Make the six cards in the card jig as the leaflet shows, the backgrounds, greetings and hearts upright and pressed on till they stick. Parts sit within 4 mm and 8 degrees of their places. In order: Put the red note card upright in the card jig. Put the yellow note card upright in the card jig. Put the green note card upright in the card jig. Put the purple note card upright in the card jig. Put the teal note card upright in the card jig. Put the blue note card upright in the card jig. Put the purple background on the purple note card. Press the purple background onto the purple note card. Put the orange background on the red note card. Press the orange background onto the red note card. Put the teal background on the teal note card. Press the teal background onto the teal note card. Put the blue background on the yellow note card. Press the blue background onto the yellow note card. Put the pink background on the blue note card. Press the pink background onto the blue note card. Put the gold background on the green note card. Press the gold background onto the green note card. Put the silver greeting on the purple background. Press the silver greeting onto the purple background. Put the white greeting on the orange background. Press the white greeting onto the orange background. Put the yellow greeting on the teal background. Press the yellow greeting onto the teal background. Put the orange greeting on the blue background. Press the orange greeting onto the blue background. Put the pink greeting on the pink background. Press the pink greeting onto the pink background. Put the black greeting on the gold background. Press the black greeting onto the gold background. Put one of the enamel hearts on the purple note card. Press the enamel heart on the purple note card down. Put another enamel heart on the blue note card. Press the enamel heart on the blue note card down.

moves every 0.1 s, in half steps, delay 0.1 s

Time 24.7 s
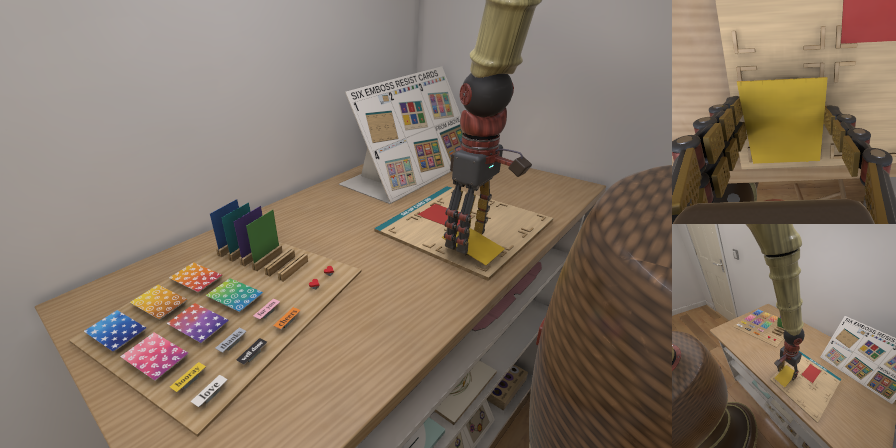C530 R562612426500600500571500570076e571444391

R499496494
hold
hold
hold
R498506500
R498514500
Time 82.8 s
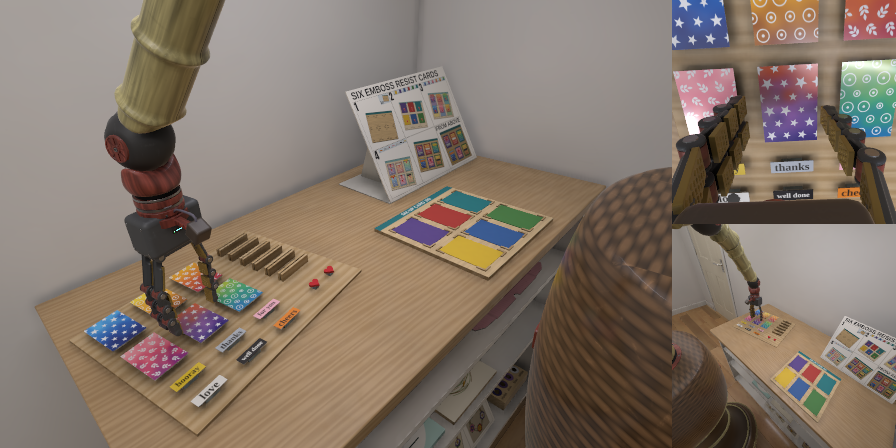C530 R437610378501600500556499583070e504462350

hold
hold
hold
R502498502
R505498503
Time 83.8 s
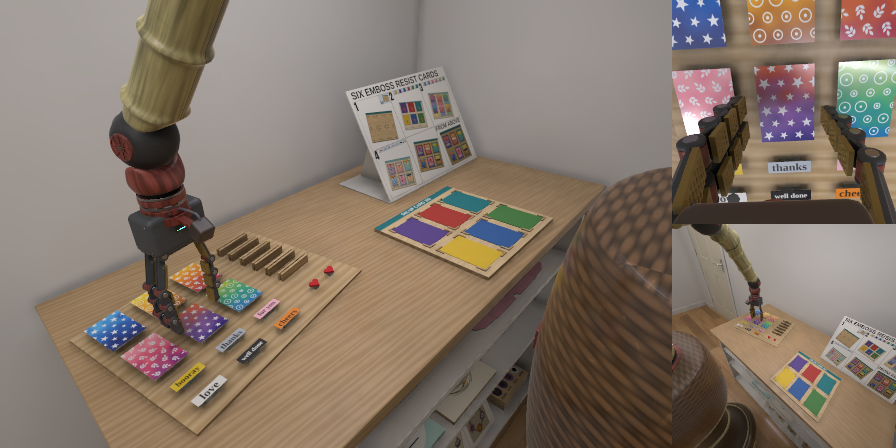C530 R438610379500600500556500583070e504464350

R503528506
R500516502
Re498528502
R504498499
hold
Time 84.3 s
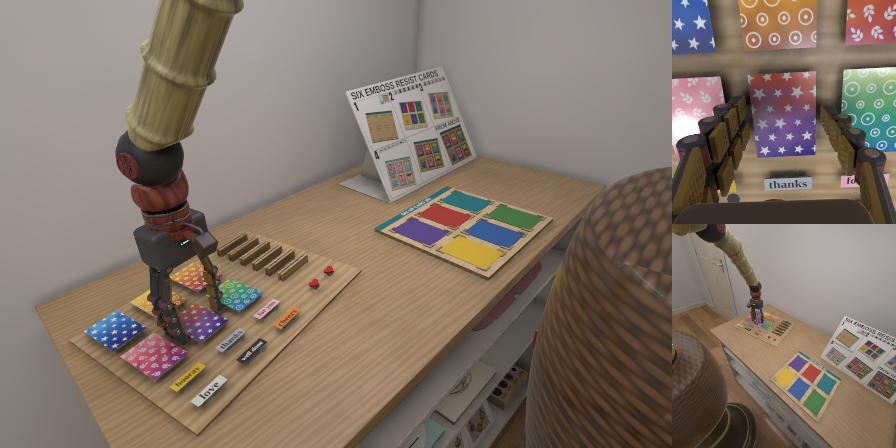C530 R437616379500600500556500583070e503468351

hold
hold
hold
R504494499
hold
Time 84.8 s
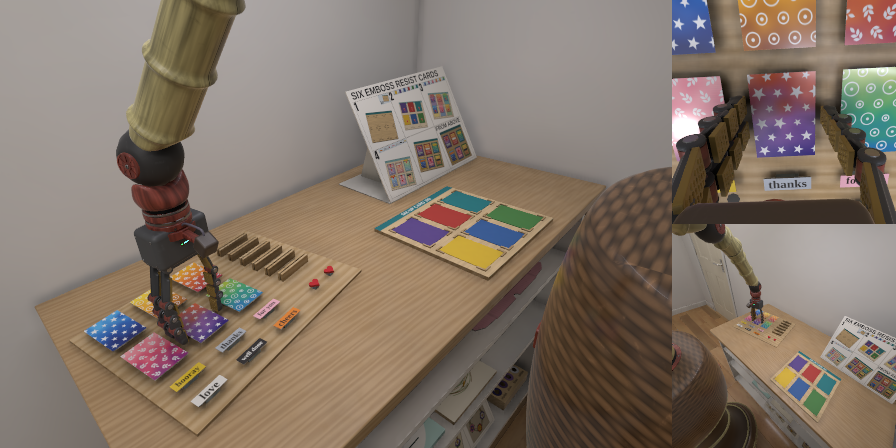C530 R438616379500600500556500583070e503468351

hold
hold
hold
R502496500500500500487
hold
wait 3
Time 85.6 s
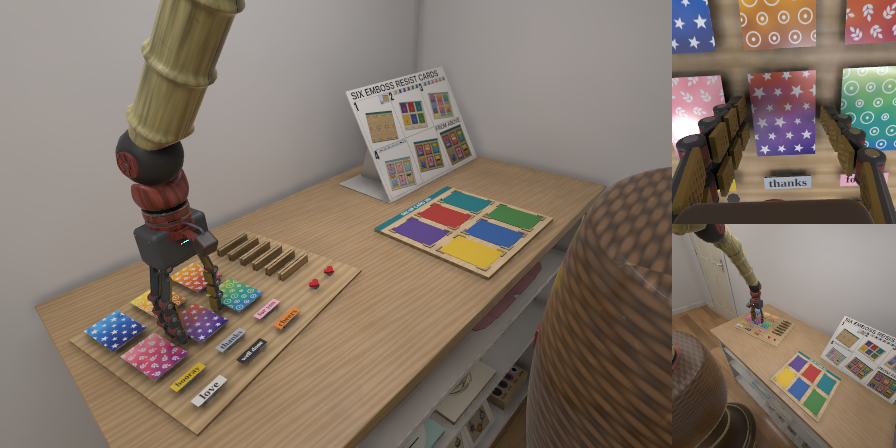C530 R438616379500600500556500583069e503468351

hold
hold
hold
R511480506498500500496
R525452514
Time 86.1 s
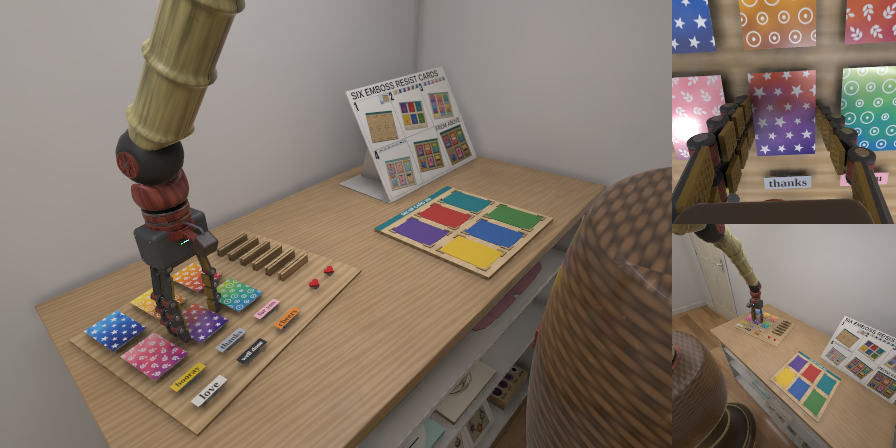C530 R438615380500600500556500583059e504467351

R546438528500502500500
R571454544500504500500
R587478553500504498500
R590492559500506498500
R590496559500506498500
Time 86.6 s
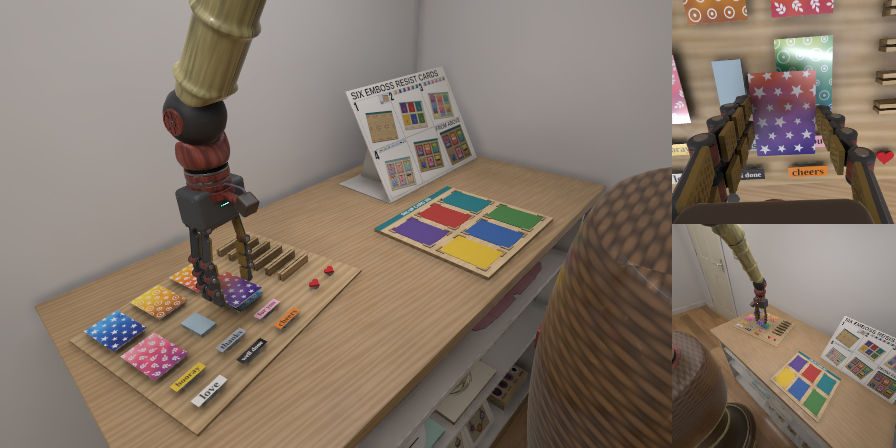C530 R456606391500600499559501581059e514455358

R592498556500506498500
R590496557502506500500
R592498556502506500500
R592498556
R592496556500504498500
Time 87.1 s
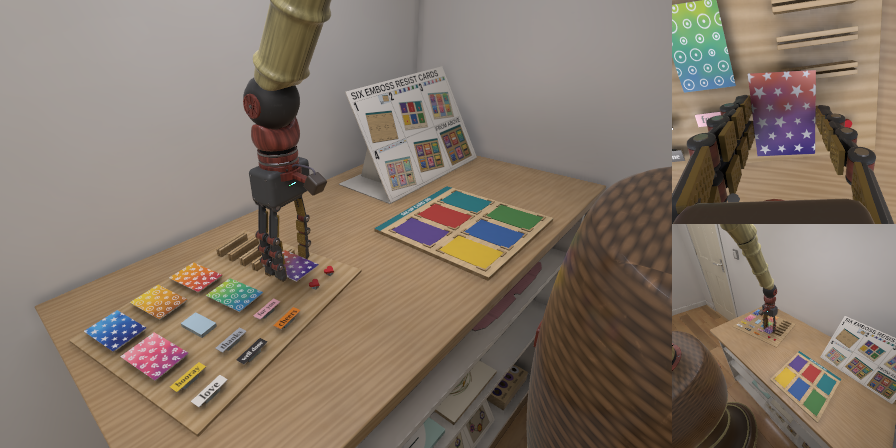C530 R480606407499600499563501578059e527450367

R592498556500506498500
R592496558502506498500
R592496558502506498500
R590496557500506500500
R592498556500506500500
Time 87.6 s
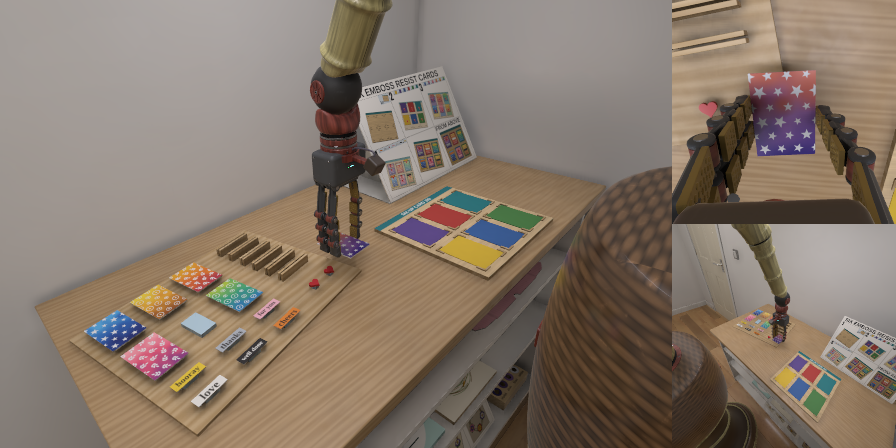C530 R504606422500600499567501575059e540448378

R592498556502506498500
R590498557502506498500
R590496557502506498500
R590498557502506498500
R587504555
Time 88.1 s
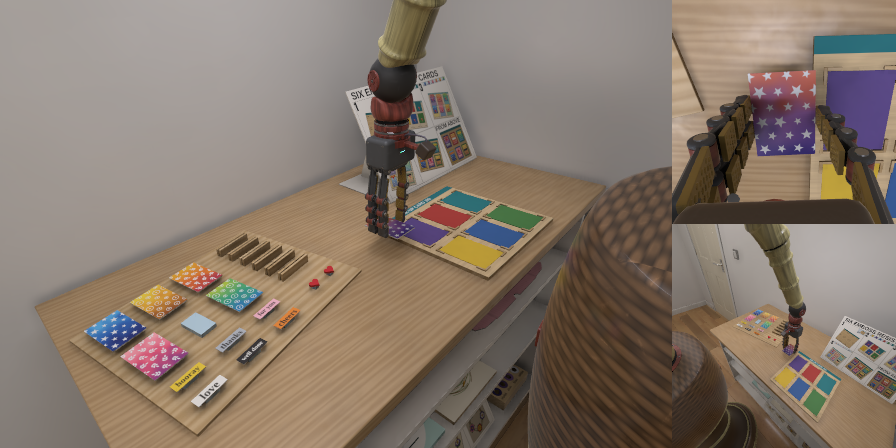C530 R528606438500600499571501571059e554449387

R578516549500502500500
R562530538
R539528523
R516514507
hold
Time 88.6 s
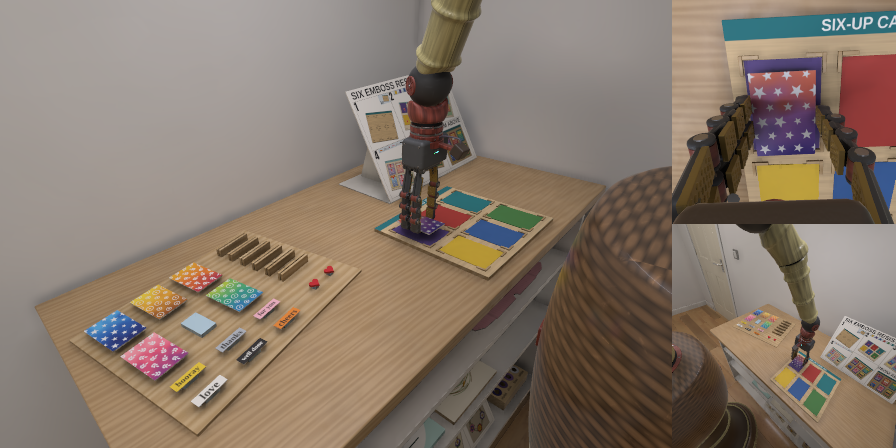C530 R542612447500600498571502570059e562455394

hold
Re498512490
hold
hold
hold
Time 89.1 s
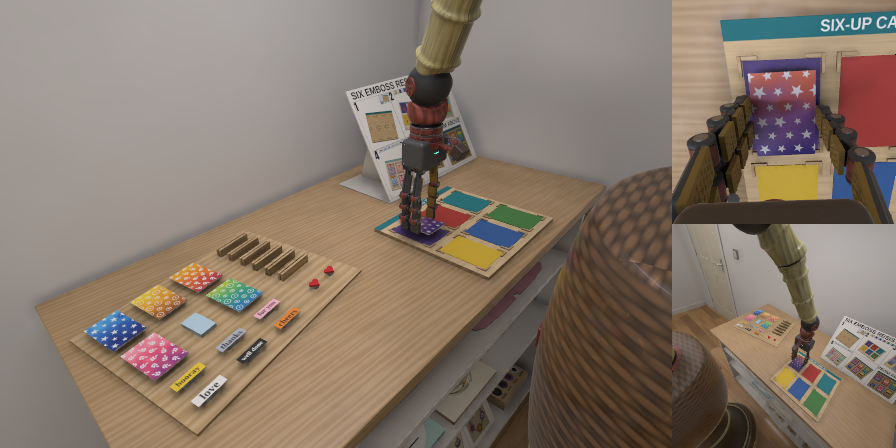C530 R542612447500600499571501570059e562455393

hold
R499496496
R497496494
R497496494
R499496494
hold
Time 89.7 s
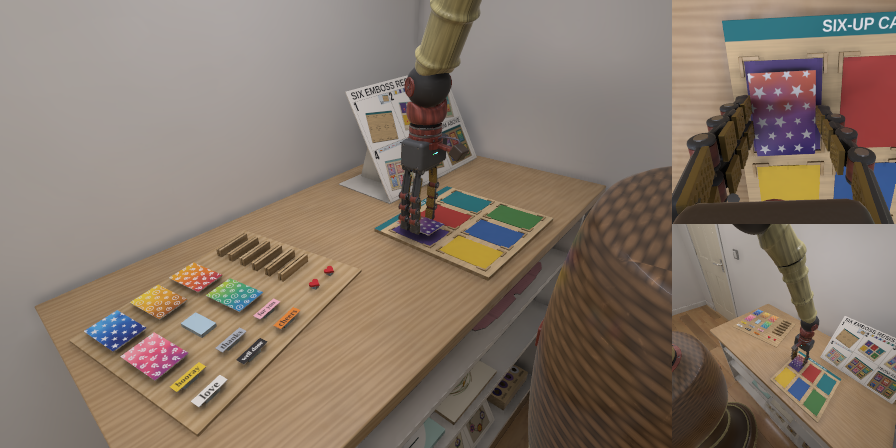C530 R541612446500600499571501570059e561455393

hold
R502510500502500500500
R502522500502502502500
R502520498
R500510500
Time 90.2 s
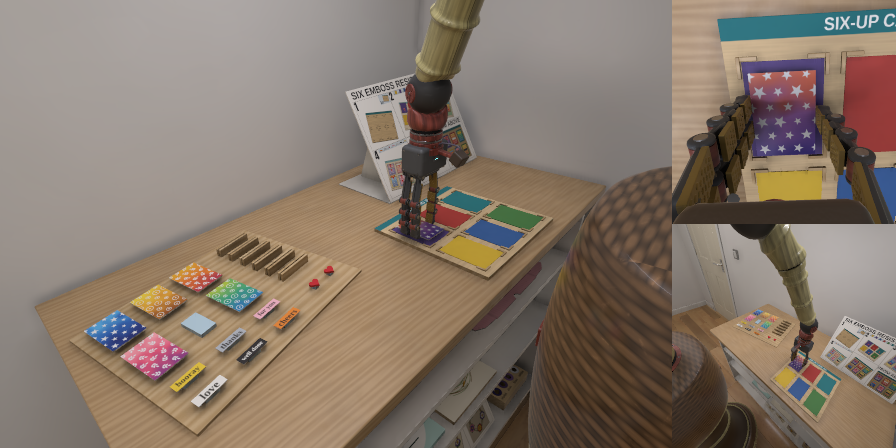C530 R542616446499600499572501569059e561458394

hold
hold
R501498496500498500510
hold
hold
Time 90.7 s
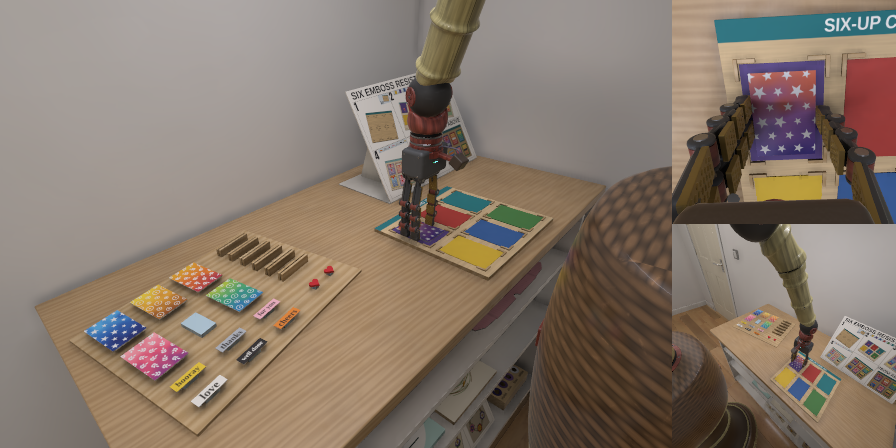C530 R542617447500600500571501570060e561458394

hold
hold
R500496498
R500494498
R500486498
R504480501
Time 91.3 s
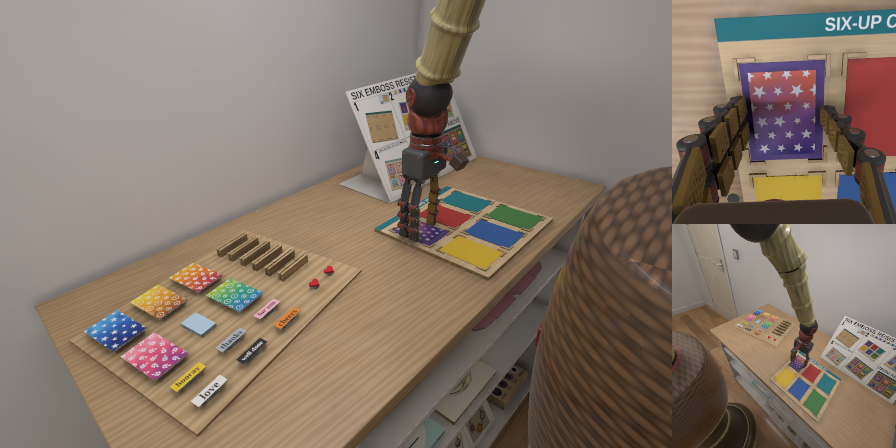C530 R542616447500600499571501570070e561457394

R529484525
R551496548500500498500
R543504537
R517508513
R499508496
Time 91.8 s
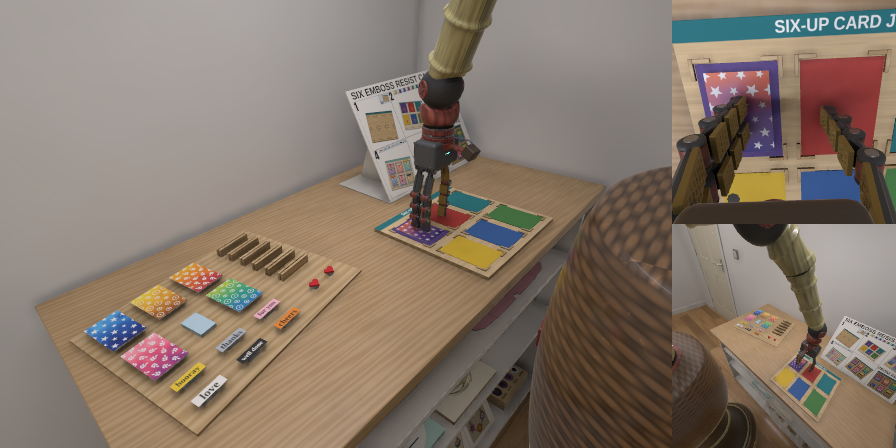C530 R550616454500600499571501570070e566459398

R496510491
hold
hold
R503506495
hold
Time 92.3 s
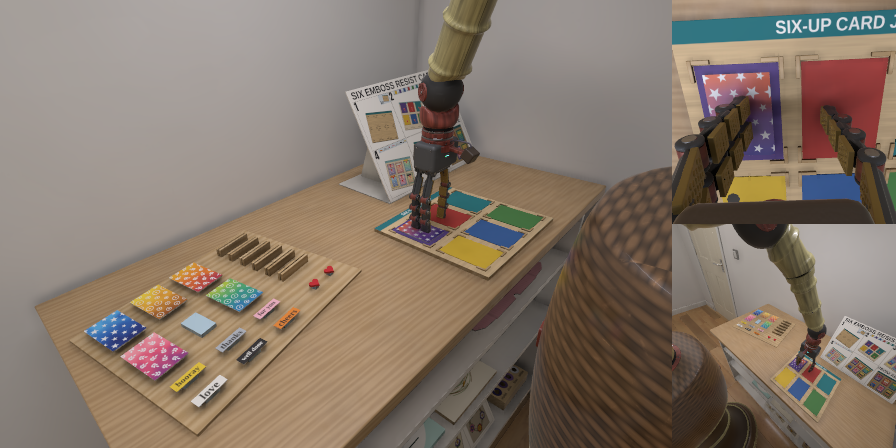C530 R549616454500600499571501570070e566460398

hold
R501494496
R497480494
R480452489e490472479
R460430481e480460467
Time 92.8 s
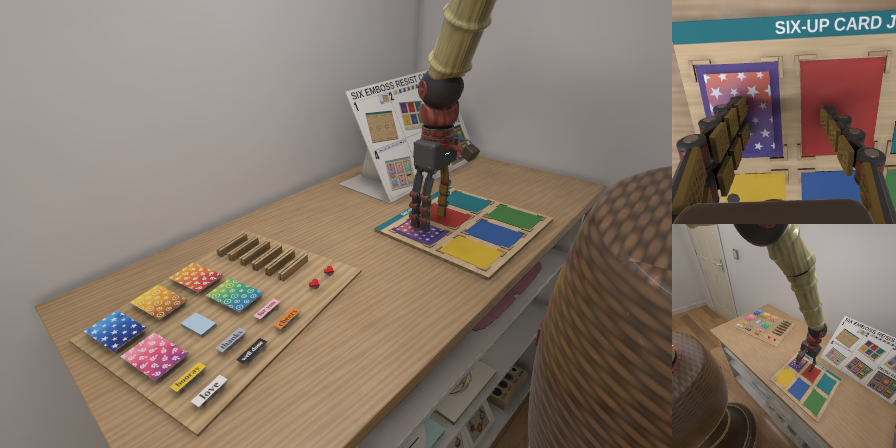C530 R548613453500600499571501570070e565457396

R432440472502498500500
R408468464500494500500
R397490462498494500500
R396496466498494500500
R398498464500494502500
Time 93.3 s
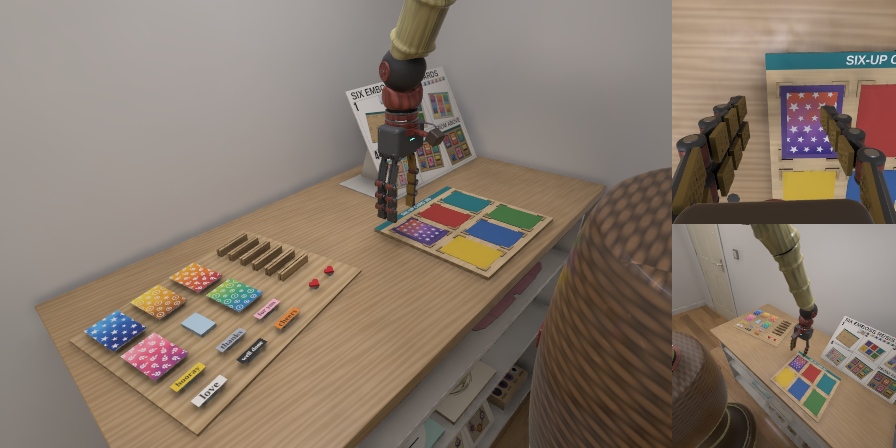C530 R524605445501600499568500573070e553452388

R397496462500494502500
R397494460500496502500
R397494460500496502500
R399498461500494502500
R398498464498494502500
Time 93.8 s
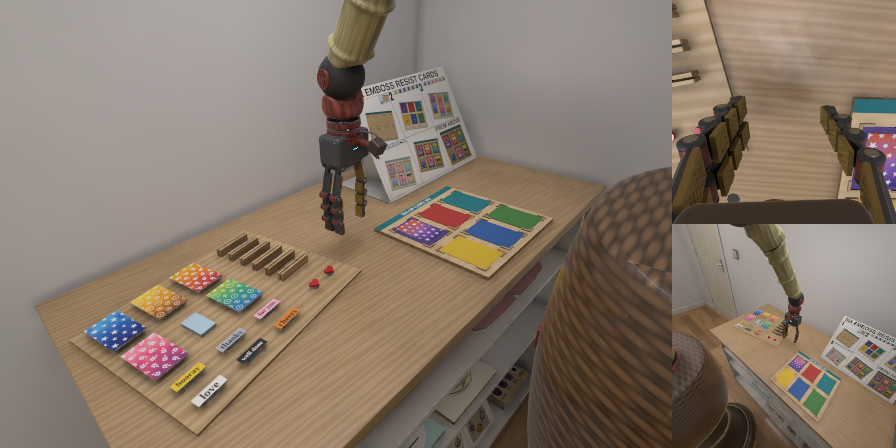C530 R497605435501600500565499576070e538454382

R398496464498494502500
R400496463500494502500
R399496461500494502500
R399496461500494502500
R400496463
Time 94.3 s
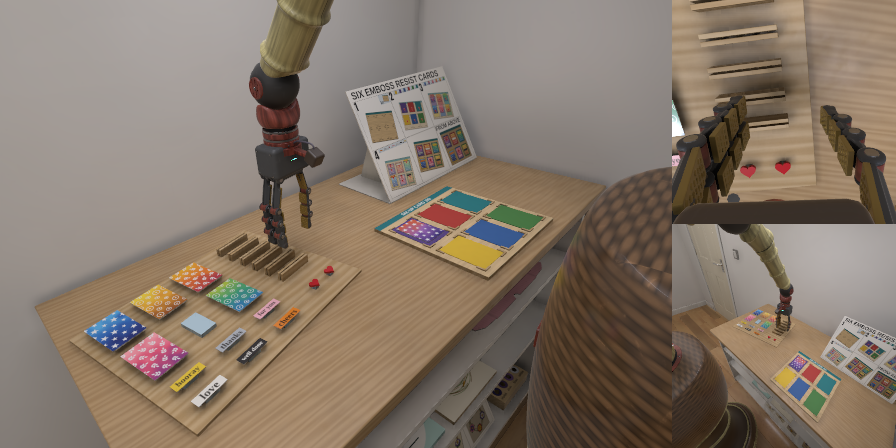C530 R469605426501600500561500580070e523460375

R400496465500496502500
R402496463498494502500
R402496463498494502500
R402500465500494502500
R404504467500496502500
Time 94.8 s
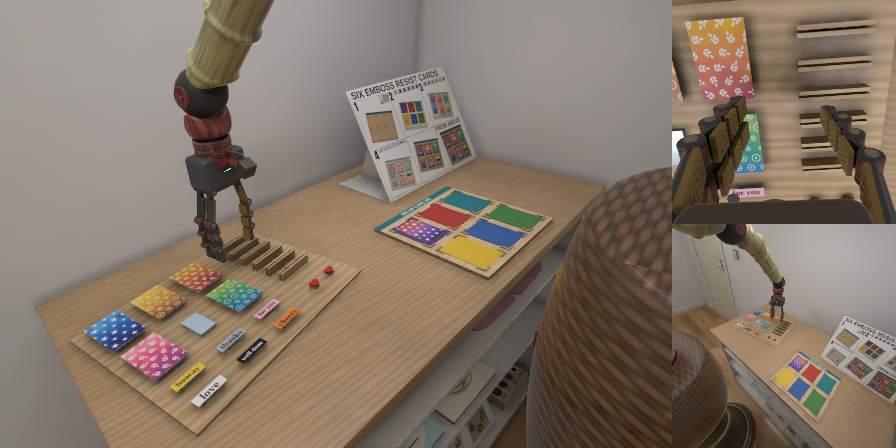C530 R441605416501600500557500582070e509470369

R419518470
R441526478
R472520489
hold
R506494499
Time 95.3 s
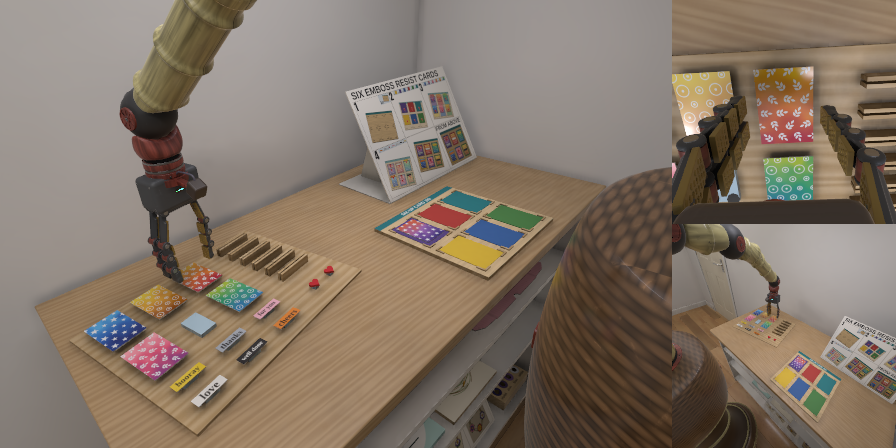C530 R427610411501600500556500583070e502480366

R506494499
hold
hold
R504498501
R507498503
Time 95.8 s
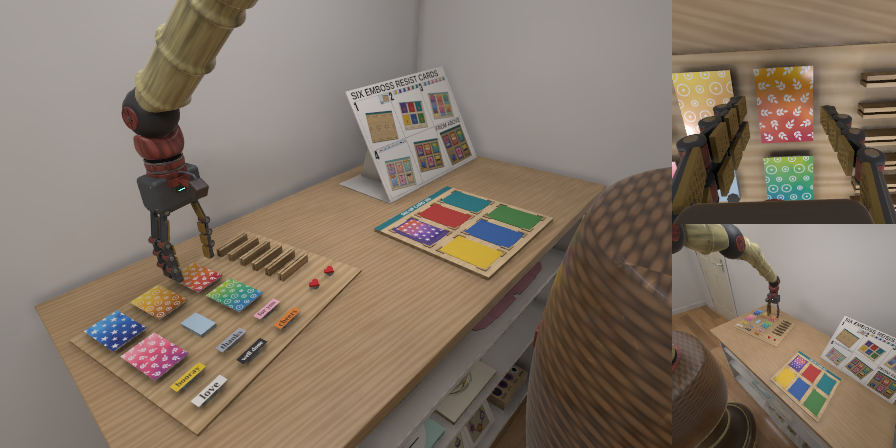C530 R427610411500600500556500583070e502480366

hold
hold
hold
hold
R502516500
R502532500
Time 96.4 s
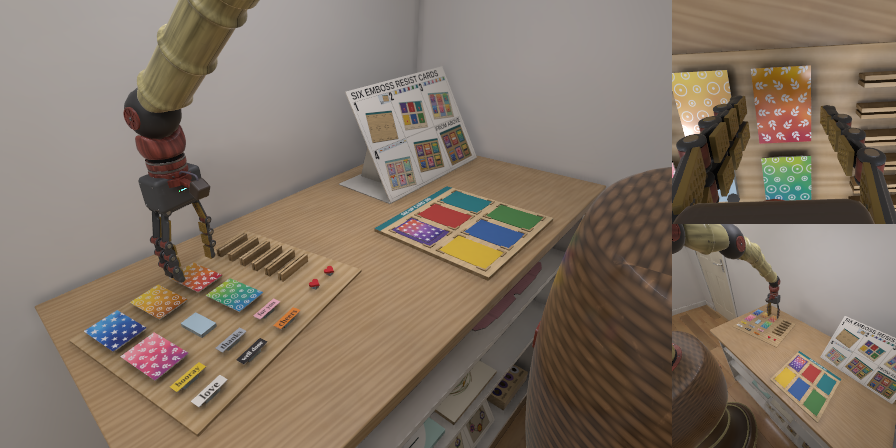C530 R427610412500600500556500583070e502481367

R502532498
R500514500
R504504499
R506498499
hold
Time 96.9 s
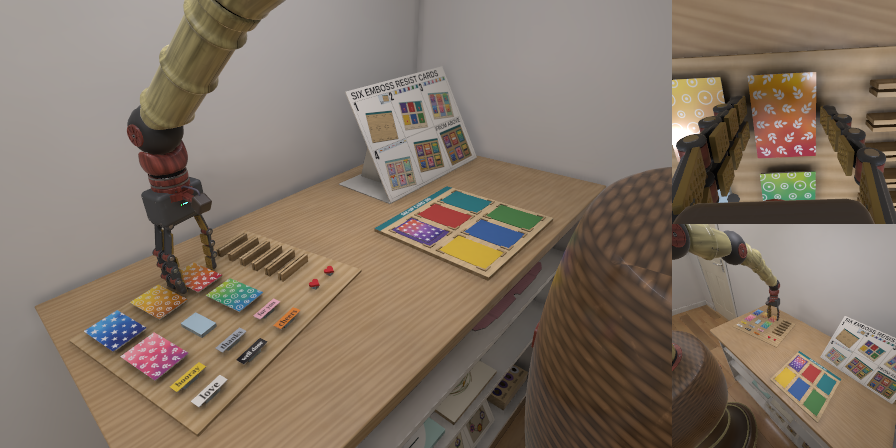C530 R427617412500600500556500583070e501485367

hold
hold
hold
hold
R504494499
hold
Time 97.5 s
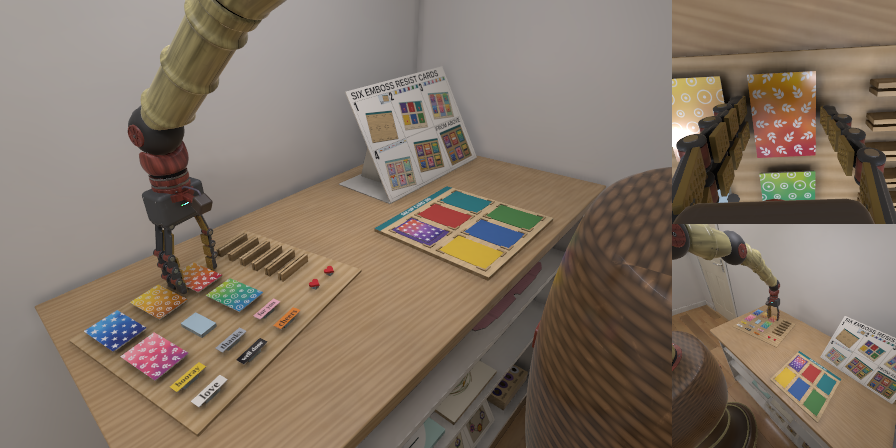C530 R427617412500600500556500583070e501485367

hold
hold
R504496499500498500487
hold
R504496499500500500500
hold
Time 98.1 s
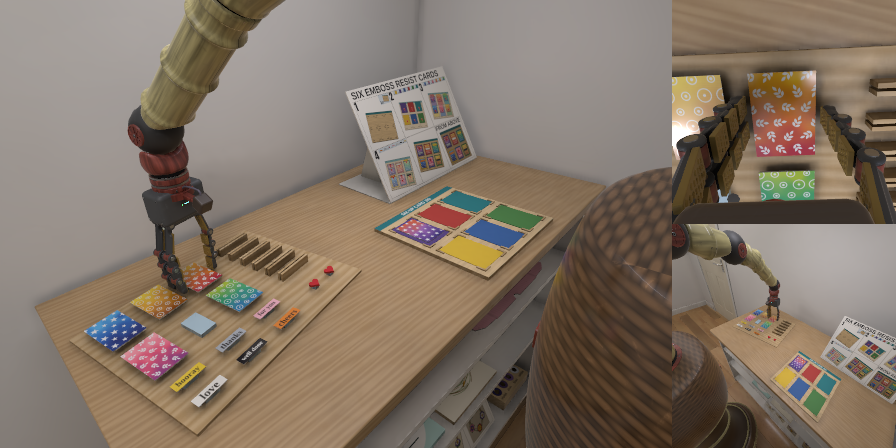C530 R427616412500600500556500583066e501485367

hold
hold
R513478504
R528448509500500500496
R553436521500502500500
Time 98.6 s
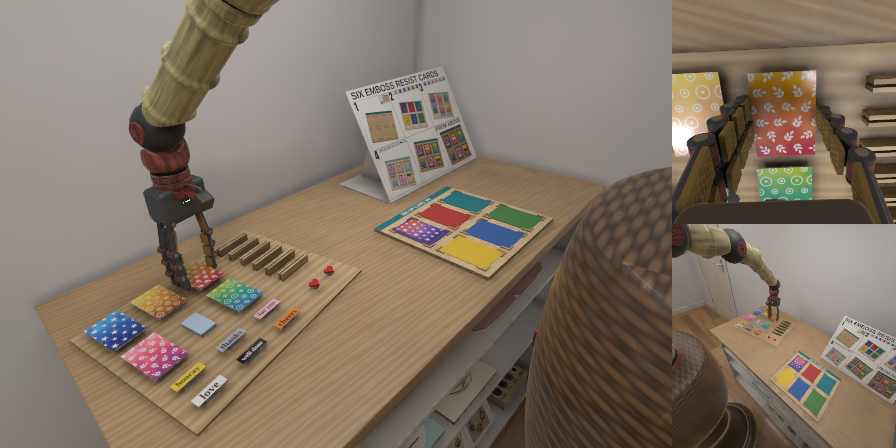C530 R429612412500600500556500583059e503480367

R583452532500504500500
R602478536498504500500
R605492542498504498500
R603498542500506498500
R603498540500506498500
